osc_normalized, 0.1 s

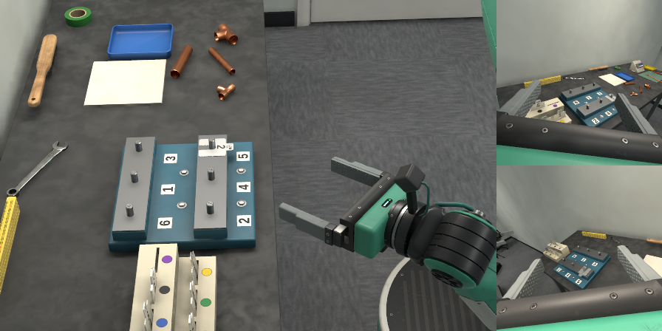R 503 -122 348, 62 77 -16, 76 -64 -12, 110. L 461 496 279, 83 -55 -7, -56 -83 -5, 110. Camera 473 1300 1014, 7 -75 -65, -100 -7 -3

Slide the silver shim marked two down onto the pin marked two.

[0.002, -0.003, 0.002, 0.000, -0.001, 0.000, -1.00, 0.002, -0.002, -0.001, 0.001, 0.000, 0.000, -1.00]
